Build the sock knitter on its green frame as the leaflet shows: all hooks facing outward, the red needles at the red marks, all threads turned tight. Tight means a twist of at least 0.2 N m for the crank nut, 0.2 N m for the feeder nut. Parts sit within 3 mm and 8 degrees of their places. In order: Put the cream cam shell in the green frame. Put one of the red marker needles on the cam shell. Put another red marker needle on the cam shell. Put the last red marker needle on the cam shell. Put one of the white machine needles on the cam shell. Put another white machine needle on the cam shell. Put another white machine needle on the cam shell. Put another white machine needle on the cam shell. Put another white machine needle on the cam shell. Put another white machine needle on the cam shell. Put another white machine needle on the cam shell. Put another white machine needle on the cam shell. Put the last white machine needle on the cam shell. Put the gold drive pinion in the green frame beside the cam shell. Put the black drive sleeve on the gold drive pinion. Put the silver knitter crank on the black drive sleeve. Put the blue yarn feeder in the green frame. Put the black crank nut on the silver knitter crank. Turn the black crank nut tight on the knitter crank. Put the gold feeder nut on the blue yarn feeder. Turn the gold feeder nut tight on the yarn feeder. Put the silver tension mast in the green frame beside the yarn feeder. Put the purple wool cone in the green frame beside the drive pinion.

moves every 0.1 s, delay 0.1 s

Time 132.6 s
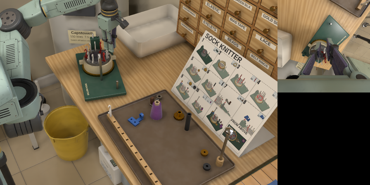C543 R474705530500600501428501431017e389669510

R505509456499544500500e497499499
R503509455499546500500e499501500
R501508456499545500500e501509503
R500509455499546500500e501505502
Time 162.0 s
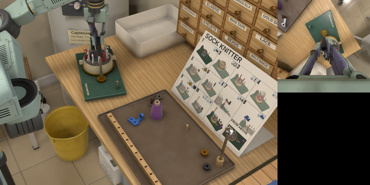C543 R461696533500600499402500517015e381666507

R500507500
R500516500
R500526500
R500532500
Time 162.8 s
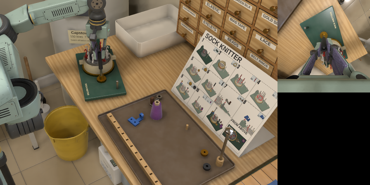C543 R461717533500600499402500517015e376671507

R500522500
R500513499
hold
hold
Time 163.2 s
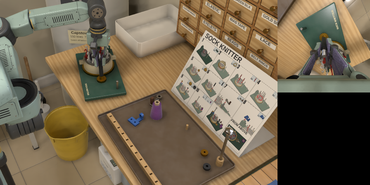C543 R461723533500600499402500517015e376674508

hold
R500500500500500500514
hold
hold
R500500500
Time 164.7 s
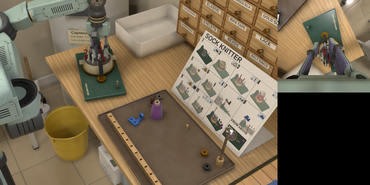C543 R463706530500600499400500502029e379665505

R519479479500462500500e515491502
R521493477500457500500e514497504
R522502475500455500500e515500505
R524506475500454500500e516498504
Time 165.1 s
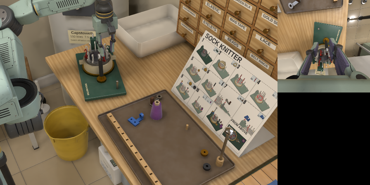C543 R472700521500600500417500445032e386662507

R525509477500453500500e518501506
R525510479500453500500e519496503
R526510480500453500500e521499504
R527510482500453499500e523498503
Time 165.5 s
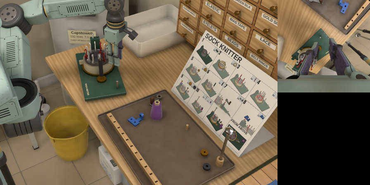C543 R483704511500600500472500404032e395661508

R529510484500453499500e526503505
R530510486500453500500e529504505
R530510488500454500500e531508506
R531511490500454499500e529503503
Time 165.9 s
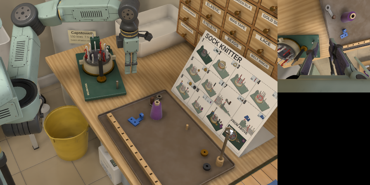C543 R496709505500600500539500408032e407662510

R532514491500453499500e531507503
R531517492500455500500e530508502
R531525491500456500500e529507500
R527532493500461499500
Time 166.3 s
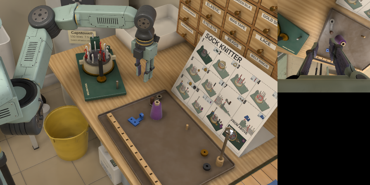C543 R509717502499600500588501452032e420665511

R522540495500469499500
R514542497500480499500
R507534498500489499500
R502523499
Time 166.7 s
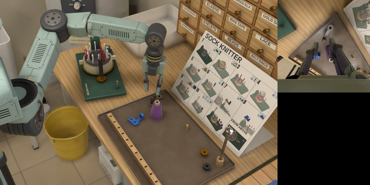C543 R516733500500600500599500484032e427669512

R500511500
R500503500500500500500
hold
R500500500
hold
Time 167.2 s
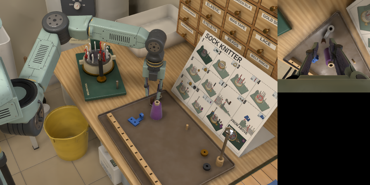C543 R517736500500600500599500485032e427671512

hold
R500505500
R499511500500501500500
R499519499
R500523499500501500500
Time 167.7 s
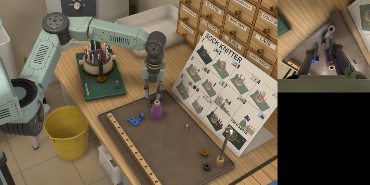C543 R516739500500600500599500484032e427672513

R500519500
R500512500
hold
R500501500
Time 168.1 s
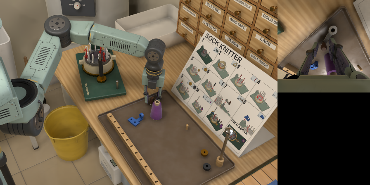C543 R516746499500600500599500484032e428675514

hold
R500500500500500500468
hold
hold
hold
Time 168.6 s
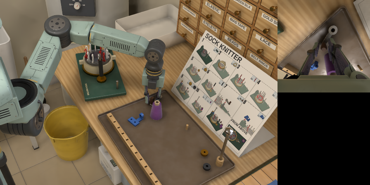C543 R516746499500600500599500484020e428675514

hold
hold
hold
hold
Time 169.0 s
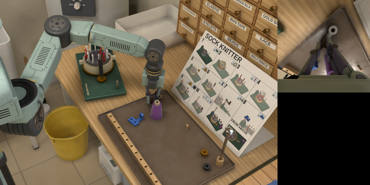C543 R516746499500600500599500484015e428675514

hold
hold
R499493501
R497485501500499500500
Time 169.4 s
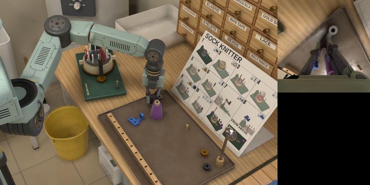C543 R516745500500600500599500484014e427675513

R492473503500496500500
R484464507500492500500
R473460511500486500500e471490501
R464460515500481500500e463495502
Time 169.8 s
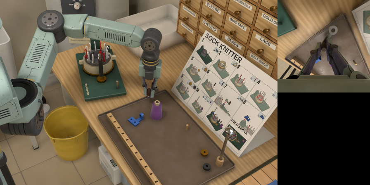C543 R509731502500600500600500496014e419669513

R457462519500477500500e456489498
R453463520500475501500e455491496
R451463520499474501500e455495495
R451465521499474501500e457492491
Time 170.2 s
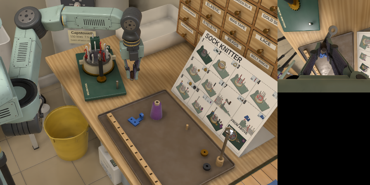C543 R490715510501600500595499531014e400666511

R451465521500474501500
R453468519500475501500e461490486
R459479517500478501500e468497489
R467491515499483501500
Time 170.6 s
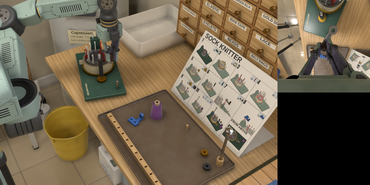C543 R470702518501600500578499563014e383662506

R480501509500489501500
R491506504
R497506501500498500500
R499503501
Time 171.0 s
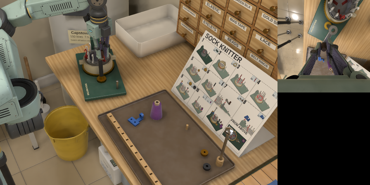C543 R465704521500600500571500570014e378663504

hold
hold
R500501500
R500503500500499500500
R500508500
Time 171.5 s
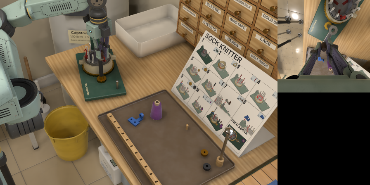C543 R464704521500600500571500571014e378663504

R501512500
R501517500
R500519500
R499516500
